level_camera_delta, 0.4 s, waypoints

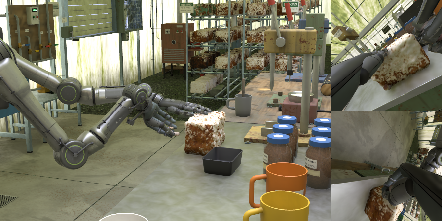R 10 538 1900, 80 60 4, -29 34 89, 0, tips 19 47 146, 25 58 148, 5 68 149, -15 60 145, -33 62 130. L 83 560 2062, 43 90 -8, -86 44 26, 36, tips 66 -123 88, 32 -171 115, 5 -182 121, -21 -172 116, -47 -146 101. Camera 631, 0 23 97, 100 2 0

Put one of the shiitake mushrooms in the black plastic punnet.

R535442472516515515500t500503499i499498499m500496498r500499499l500500500 L495520502504501507485t495501505i501510510m501506506r500500500l500500500
